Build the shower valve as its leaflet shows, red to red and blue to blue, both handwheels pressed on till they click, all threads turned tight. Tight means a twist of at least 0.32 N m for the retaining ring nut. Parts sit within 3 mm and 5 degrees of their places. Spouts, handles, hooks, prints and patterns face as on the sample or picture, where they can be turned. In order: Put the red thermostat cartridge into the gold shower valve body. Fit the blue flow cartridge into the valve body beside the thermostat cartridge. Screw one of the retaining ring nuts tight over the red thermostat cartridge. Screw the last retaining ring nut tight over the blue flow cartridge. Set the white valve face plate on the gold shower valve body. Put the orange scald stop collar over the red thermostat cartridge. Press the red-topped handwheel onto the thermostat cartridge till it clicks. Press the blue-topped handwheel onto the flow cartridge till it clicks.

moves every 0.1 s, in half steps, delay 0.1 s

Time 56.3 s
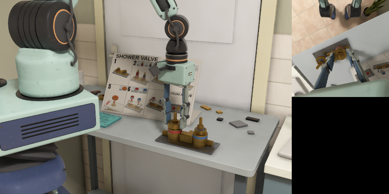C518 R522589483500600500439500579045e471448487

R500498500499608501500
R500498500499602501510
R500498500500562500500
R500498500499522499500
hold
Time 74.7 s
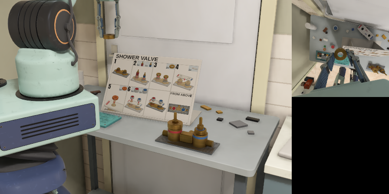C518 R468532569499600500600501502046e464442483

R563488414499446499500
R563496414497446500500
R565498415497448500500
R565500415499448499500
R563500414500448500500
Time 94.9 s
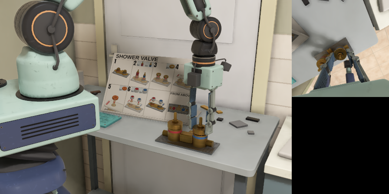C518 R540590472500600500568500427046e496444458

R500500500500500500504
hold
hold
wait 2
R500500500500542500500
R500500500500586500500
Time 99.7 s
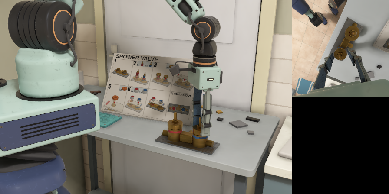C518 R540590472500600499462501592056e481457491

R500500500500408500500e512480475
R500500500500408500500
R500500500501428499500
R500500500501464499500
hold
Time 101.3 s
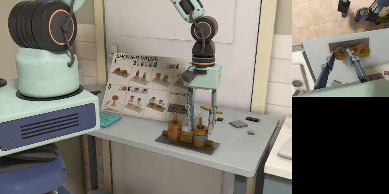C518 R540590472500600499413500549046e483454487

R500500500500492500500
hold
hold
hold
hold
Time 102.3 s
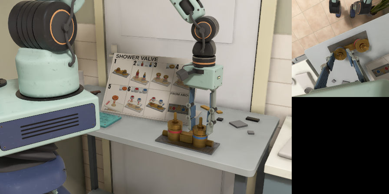C518 R540590472500600499426500567045e482455488

R500500500500530500500
R500500500500524500500
R500500500499516499504
hold
hold
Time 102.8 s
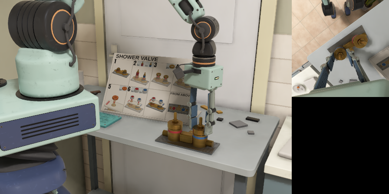C518 R540590472500600499437501578046e481456490

R499500499500504500500
hold
hold
R500500500500502500515
hold
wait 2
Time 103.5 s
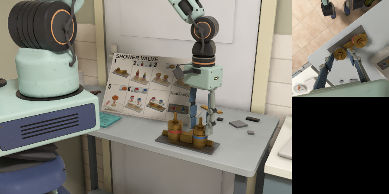C518 R540590472500600499438501578061e481456490

hold
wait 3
R500474500500500500509
R500446503501498501500
R509434519504484504500
R521440542509466511500
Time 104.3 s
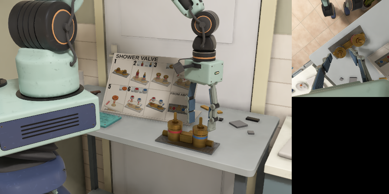C518 R540582473500600500436500577070e477451487

R534468567515448516500
R544494585523432519500
R548514593529424519500e585552491
R546522594533424514500
R543526595539428511500
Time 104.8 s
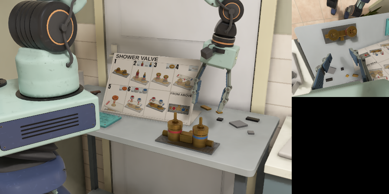C518 R550578493480597513407477528070e494460484

R545526593541430508500
R541530595546432507500
R534534599548432504500
R521536598552434502500
R505538597554438501500
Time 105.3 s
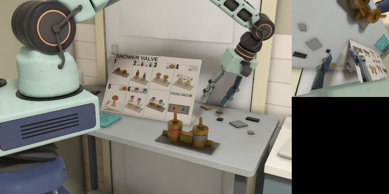C518 R560586519459586529414474456070e516486478

R480542593551448498500
R457542582544458497500
R447534560532474497500
R452524534518486498500
R471512514
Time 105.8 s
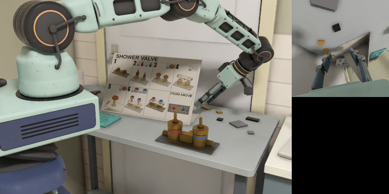C518 R552596539446574540439498421070e520501479

R489504506503500500500
hold
hold
R497500492
R492500482
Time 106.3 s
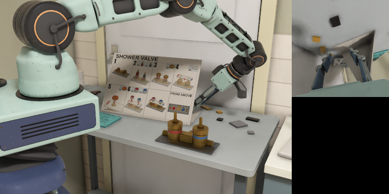C518 R549596540445573541440500420070e519500479

R489500476e494478503
R488500475
R485500475
R486498474
R488500475
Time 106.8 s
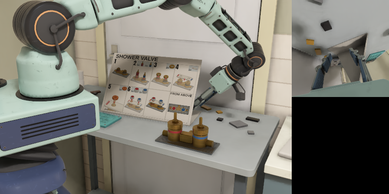C518 R546596534446573541440500420070e518492478

R488500475
R485500475
R485500475
R486500476
R488500475
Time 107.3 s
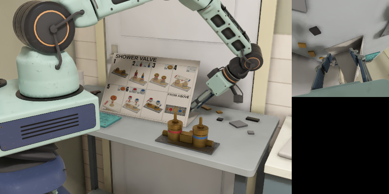C518 R542596527446573541440500420070e517487477

R488498478
R489500482
R495500490
hold
hold
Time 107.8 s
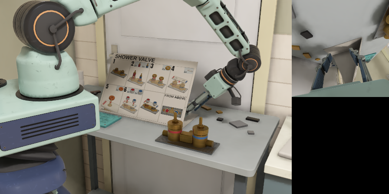C518 R540596523446573541440500420070e517484476

hold
R509498522497498497500
R519494547494498492500
R522490564493500490500
R523490570491500489500
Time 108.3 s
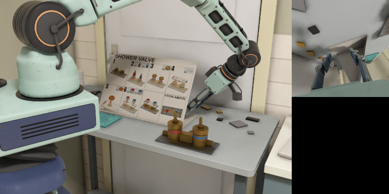C518 R543595531448577538441499420070e515486480

R520490573490502488500
R513488574489504485500
R503488573488504483500
R492488574488506483500
R473490568487508482500
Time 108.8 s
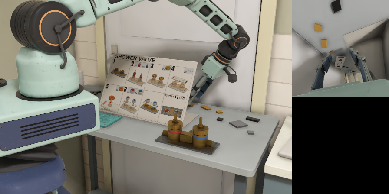C518 R546592551460587530438498421070e507489490

R459490560485512481500
R448494553488516483500
R444498552490520488500e424466541
R442504548494526492500
R443506550497530494500
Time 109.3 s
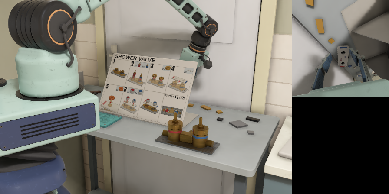C518 R532591566476594525426499433070e489480502

R451508544500530497500
R459510536501526501500
R475506521503518503500
hold
hold
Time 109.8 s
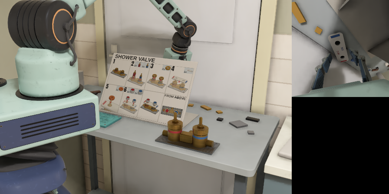C518 R523593573482594530414500449070e481477505

hold
R501514501
R500528500
R500534500
R500526500
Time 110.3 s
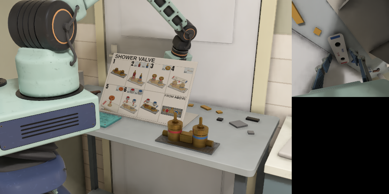C518 R524597574482594530414500448070e482480505

R500516500
R500506500
hold
R500500500500500500475
hold
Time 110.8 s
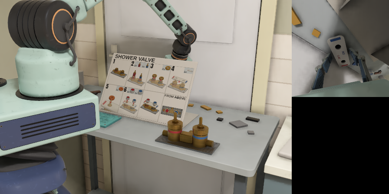C518 R524599574482594530414500448067e483482506

hold
hold
hold
hold
hold
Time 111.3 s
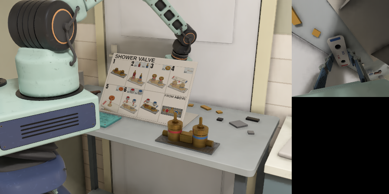C518 R524599574482594530414500448052e483482506

R500500500500498500504
hold
R500500500500500500500
hold
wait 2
R507492495500490500500
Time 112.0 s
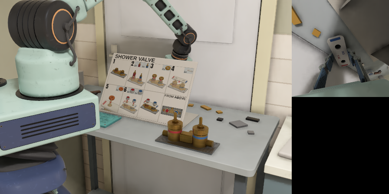C518 R524599574482594530415500448052e483482506

R515486489499482499500
R526480481500478500500
R533480470500476500500
R544480461500476500500
R553482454500476500500
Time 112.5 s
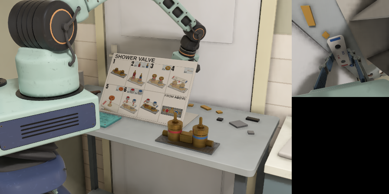C518 R531594567477594525427500432052e489482502

R563482444500478500500
R570482436500482500500
R574484432500484500500
R575486430500486500500
R576486426500486500500e545522468
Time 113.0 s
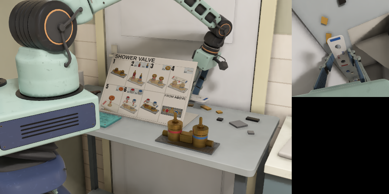C518 R550590550472594521440500420052e502485494

R571486424500488500500
R560484420499490501500
R553478416500490500500
R542474411500492500500
R527470405500494500500
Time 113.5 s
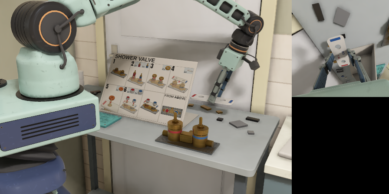C518 R566585528470594518448500415052e512485484

R509468405
R493464407499496501500
R478462406
R467462409499500501500
R457464411e465426476
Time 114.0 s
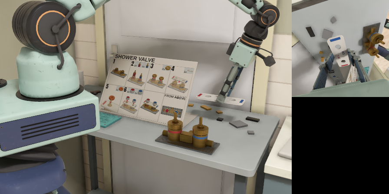C518 R563575502470594518450500414052e509467474

R450468413
R440476420499502501500
R435484426
R430496441
R427508455
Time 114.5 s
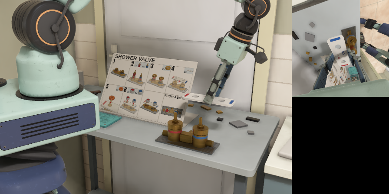C518 R547570482470594519448501414052e498450466

R434518469
R447522478
R465526484
R483526492
R493516496
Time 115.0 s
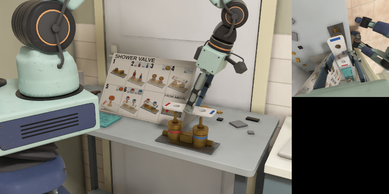C518 R534576476470594518448500414052e495446465

R497506500
hold
hold
R500514500
R500530500500502500500
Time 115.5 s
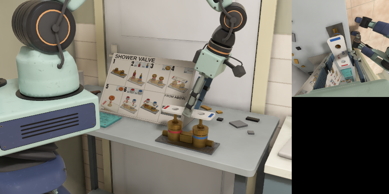C518 R534578476469593518449500414052e496447465

R500536500
R501530499
R501520499
R500514500
R499512501
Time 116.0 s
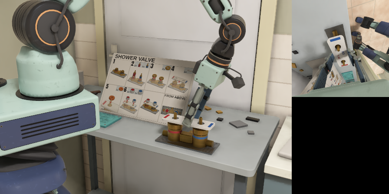C518 R534585476470593518448500415052e500451466

R500514500
hold
hold
R500504500499500499515
hold
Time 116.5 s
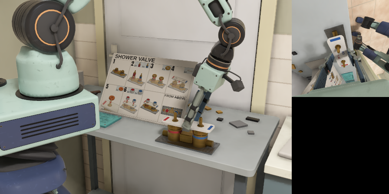C518 R534587476470594518448500415054e501452467

hold
hold
hold
hold
R500472500500500500478
R494448503500498500500e467472497
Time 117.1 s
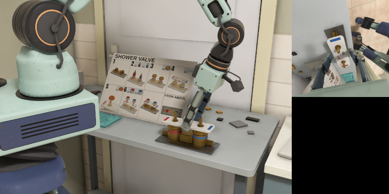C518 R534587476470594518448499415067e500451466

R468450525503488497500
R440466551504478493500
R425480564505472488500
R421492565505470488500
R421498565504470490500
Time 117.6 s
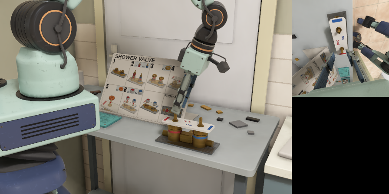C518 R521577487473595516463506407045e484440467

R421500565504470490500
R419502567504470490500
R419504567504470490500
R419504567504470490500
R419504567502470491500
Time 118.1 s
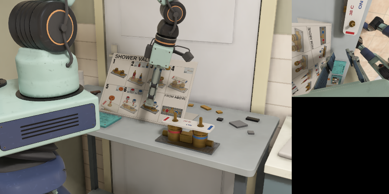C518 R499577505479597512491511401045e471436470

R419504567502470491500
R421504565502470491500e452500526
R419502567502470491500
R422502567502470491500
R422504567502470491500
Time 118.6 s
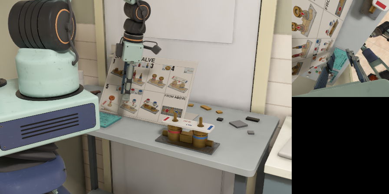C518 R478578523485598508521512403045e458437477

R419504567500468492500
R419504567500468492500
R421504565501470493500
R421504565501470493500
R421504565501468493500
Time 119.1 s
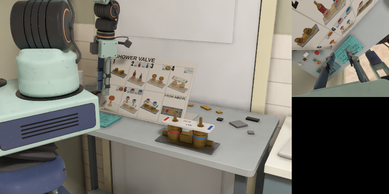C518 R456579541491599505549508413045e444442486

R421506568500468492500
R419508567498470493500
R421516565500470494500
R423522565500470494500
R427536561497472494500e452560543
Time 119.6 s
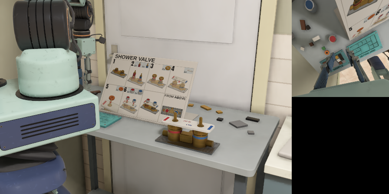C518 R435582559497600501572503431045e431452496

R433548555498474496500e455566543
R458554537500482497500
R478550521501490499500
R493530507
R499510501
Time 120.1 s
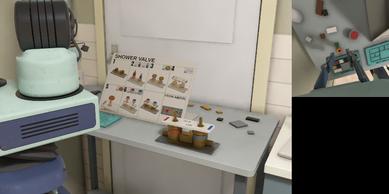C518 R422595570501600499583499444045e424466504

hold
hold
R500514500
R500530500
R500534500
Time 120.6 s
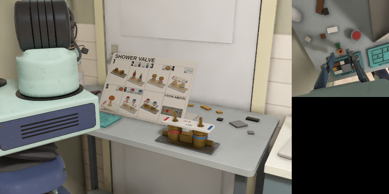C518 R422597570501600500583499444045e424468505

R500530500
R500516500
hold
hold
R500500500500500500460
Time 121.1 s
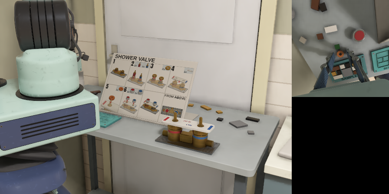C518 R422602570501600500583499444045e424470507

R500500500500500500460
R500500500500500500460
R500500500500500500464
hold
hold
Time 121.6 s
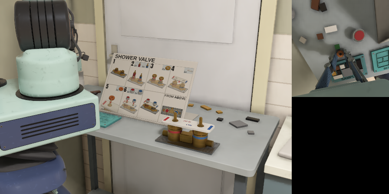C518 R422602570501600500583499444026e424470507

hold
hold
hold
hold
R501472499
R507442493
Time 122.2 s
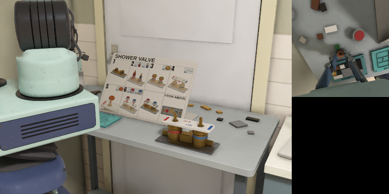C518 R422602570501600499583499444026e424469506

R523420478
R542420463
R562432448
R574450438
R581466433
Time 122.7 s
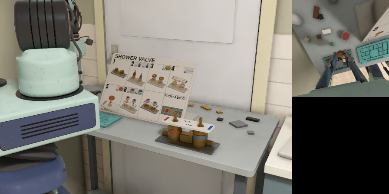C518 R433582560500600500583500444026e431451494

R584478430
R583486427
R582490429
R585492426
R586492427
